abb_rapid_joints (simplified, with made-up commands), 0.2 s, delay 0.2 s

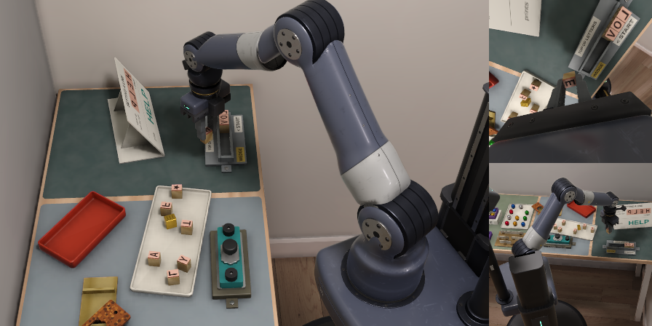R joints 71 47 73 0 60 -2, 230 -492 112, 0 1 -100, -93 -36 0, 23. Torso joints 506. Base. Camera 670 630 1252, -30 -63 -72, -91 42 2
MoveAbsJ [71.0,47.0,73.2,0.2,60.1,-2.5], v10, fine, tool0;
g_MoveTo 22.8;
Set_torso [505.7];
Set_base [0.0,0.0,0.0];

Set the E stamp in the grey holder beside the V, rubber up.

MoveAbsJ [79.5,54.5,63.9,0.2,61.8,26.9], v300, fine, tool0;
g_MoveTo 12.9;
Set_base [0.0,0.1,0.0];
